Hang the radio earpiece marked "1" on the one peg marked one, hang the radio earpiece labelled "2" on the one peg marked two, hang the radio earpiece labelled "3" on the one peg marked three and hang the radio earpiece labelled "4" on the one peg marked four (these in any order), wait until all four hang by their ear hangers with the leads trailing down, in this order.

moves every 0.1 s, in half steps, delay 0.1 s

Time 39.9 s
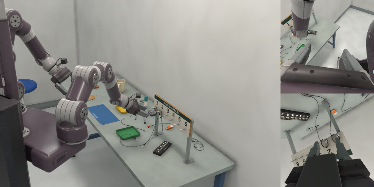C525 R519703634578554531484469594049e458619573 L425654592573565480455525415094e361563567

R513472447526542513500
R513474447526542513503
R513474447529544513500
R513474447529544510500
R511474446529544510500
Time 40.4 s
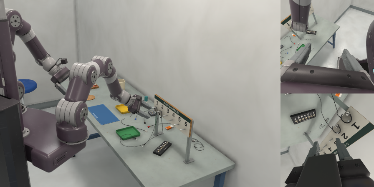C525 R522697621580557517520448583052e459613570 L425654592573565480455525415094e361563567

R511472446529544510500
R511472446530544508500
R511474446530544508500
R511474448530542508500
R511474448532542507500
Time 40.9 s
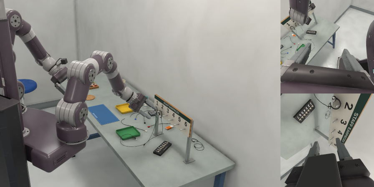C525 R525690607579562502552431550052e460605564 L425654592573565480455525415094e361563567

R511474448532542507500
R508474449533542508500
R508474449533542508500
R508474449532542507500
R509474451530542508500
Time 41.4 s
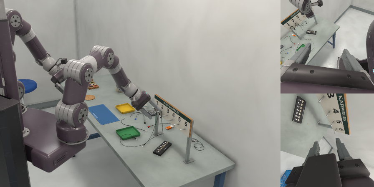C525 R528684593573568493568427504052e461597555 L425654592573565480455525415094e361563567

R509476451532542510500
R509476454533542508500
R507476453533542508500
R507476456532540510500
R507476456529540510500
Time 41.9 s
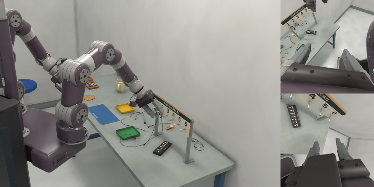C525 R531678580564576489566439456052e463589546 L425654592573565480455525415094e361563567

R507476456530542511500
R506478457530542511500
R506478457529542510500
R506478457528542511500
R506476460528542511500
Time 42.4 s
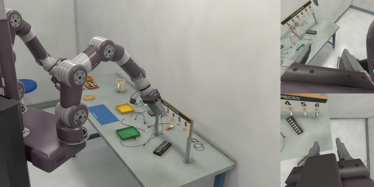C525 R533672569551585490546463419052e464583536 L425654592573565480455525415094e361563567

R505478461528542511500
R505478461526544513500
R505478461525544514500
R504482466522538512500
R504484471517532508500
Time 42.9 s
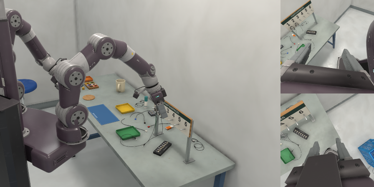C525 R534666557537593496509492401052e464577527 L425654592573565480455525415094e361563567

R502488480510522507500
R501492487506514505500
hold
R499498499503502500500
hold
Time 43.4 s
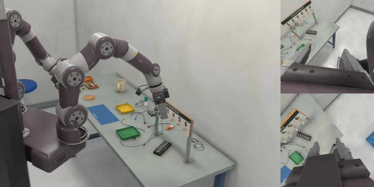C525 R535665555533594498497499400052e465576525 L425654592573565480455525415094e361563567

hold
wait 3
R496498499
hold
hold
hold
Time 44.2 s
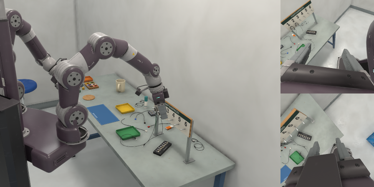C525 R535665554533594498497499400052e465576525 L425654592573565480455525415094e361563567

B502500500
B508500500
B517499500
B526499500
B534499500
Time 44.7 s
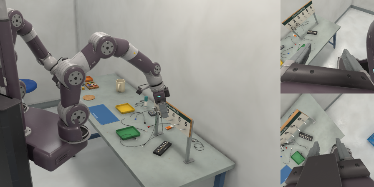C525 R537664558533594499497500400052e467576528 L427654595574565481455526415094e363563570

B542498500
B549498500
B554498500
B558497500
B562497500
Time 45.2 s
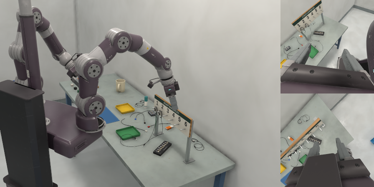C525 R553665583533594498497499400052e483576553 L444654620574565480455526415094e380563595

B565498500
B566498500
B565497501
B564497501
B561497500
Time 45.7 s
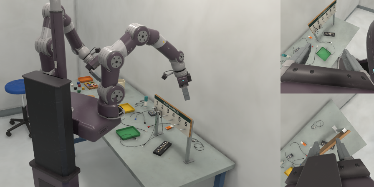C525 R573665613533594498497499400052e503576583 L463654651573565480455525415094e400563625

B557498500
R496496496500500500500 B552498500
B545498500
B537498500
R497496495 B530499500
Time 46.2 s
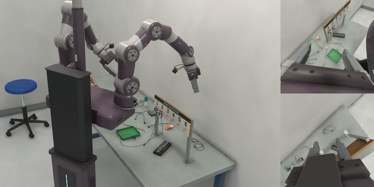C525 R588665636533594498497499400052e517576605 L478654673573565480455525415094e414563647

B522499500
B513500500
hold
hold
hold
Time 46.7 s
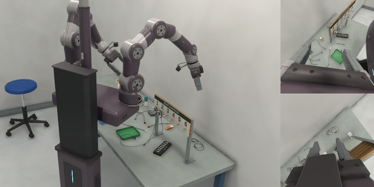C525 R591665641533594498497499400052e521576611 L481654678573565480455525415094e417563652

hold
hold
hold
hold
hold
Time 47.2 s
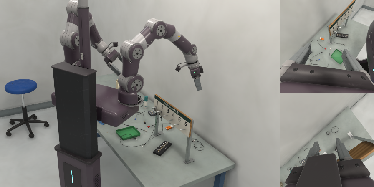C525 R591665641533594498497499400052e521576611 L481654678573565480455525415094e418563653

R499514499
R501536501
R503564503
R507586504
R509602505
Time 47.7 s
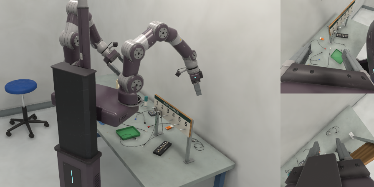C525 R592675641533594498497499400052e524580613 L481654678573565480455526415094e418563652

R509612505
R507616507
R507618507
R507618507
R509616505
